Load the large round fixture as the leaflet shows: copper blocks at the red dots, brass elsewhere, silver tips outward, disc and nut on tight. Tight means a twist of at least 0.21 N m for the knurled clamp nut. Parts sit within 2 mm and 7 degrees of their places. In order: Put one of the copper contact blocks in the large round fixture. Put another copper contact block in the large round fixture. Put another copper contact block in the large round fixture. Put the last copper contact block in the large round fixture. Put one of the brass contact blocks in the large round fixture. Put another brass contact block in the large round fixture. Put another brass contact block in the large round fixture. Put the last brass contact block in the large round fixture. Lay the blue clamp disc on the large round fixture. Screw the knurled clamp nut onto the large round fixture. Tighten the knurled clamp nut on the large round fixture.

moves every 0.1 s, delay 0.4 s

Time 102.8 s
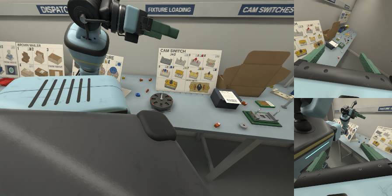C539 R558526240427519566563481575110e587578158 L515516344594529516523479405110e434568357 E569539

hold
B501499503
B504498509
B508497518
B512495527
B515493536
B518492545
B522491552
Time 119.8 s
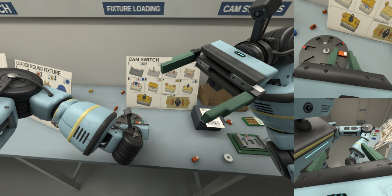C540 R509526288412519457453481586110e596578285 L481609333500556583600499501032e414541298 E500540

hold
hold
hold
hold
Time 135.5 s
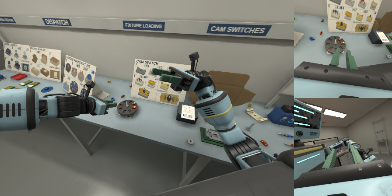C540 R507539326414462465460508591044e587605291 L455597355545557569584500446020e379534269 E488540

R507508514487513503500
R508510515488513501500
R508511516488513500500
R508512517488513499500
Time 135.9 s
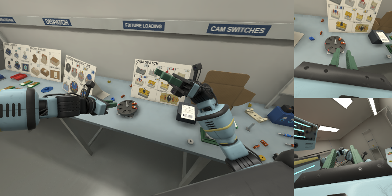C540 R509541331415448488474522594044e588613282 L455597355545557569584500446020e379534269 E488540

R508513518488514498500
R509514518489515497500
R508514518491514495500
R506515517492513493500
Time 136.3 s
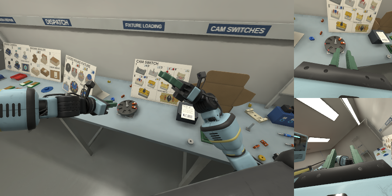C540 R512545338417446515491539592044e593616273 L455597355545557569584500446020e379534269 E488540

R505515516493512491500
R506517515494511489500
R509520516495510487500
R513522517496509486500
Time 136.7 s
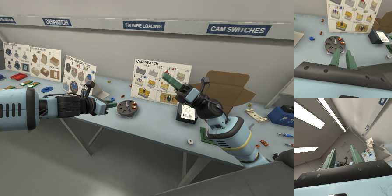C540 R516551346421455541513554583044e605611270 L455597355545557569584500446020e379534269 E488540

R519524519495510485500
R524525519494510485500
R529526519494510485500
R533527518494510486500
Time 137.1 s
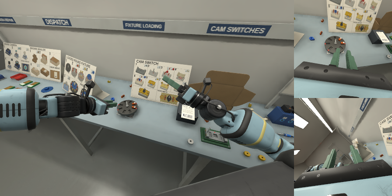C540 R519558353424472558535557574044e622589276 L455597355545557569584500446020e379534269 E488540

R536527518493511486500
R538527517492511487500
R540527514492511487500
R542528512492510487500
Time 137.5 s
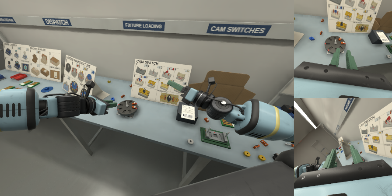C540 R529569361430493571558552562044e631570277 L455597355545557569584500446020e379534269 E488540

R542529511491510487500
R541530509490510488500
R540531506490509487500
R538531503489507487500
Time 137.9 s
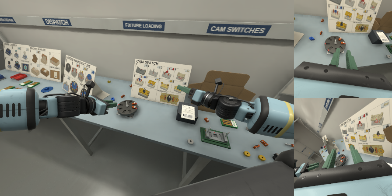C540 R547581368444514582577545545044e635560274 L455598355545557569584500446020e379534269 E488540

R535531501488505487500
R533532499488504487500
R530531497488503487500
R528530495487501487500
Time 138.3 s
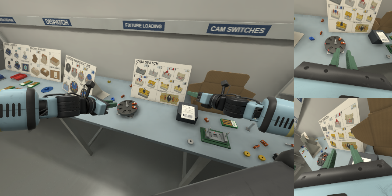C540 R565594372461535585590534527044e637556270 L455597355545557569584500446020e379534269 E488540

R525530493487499488500
R523529491486498488500
R520527489486496489500
R517525487486494490500
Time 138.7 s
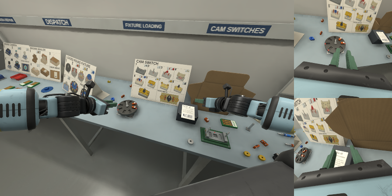C540 R580607372475556579597520516044e637554269 L455597355545557569584500446020e379534269 E488540

R515524486485493491500
R512521485485492493500
R508516487488493495500
R505511491492494497500
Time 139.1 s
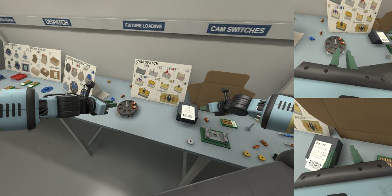C540 R590620368485575564599506516044e637554271 L455597355545557569584500446020e379534269 E488540

R502506495495497499500
R500502498498499500500
hold
hold
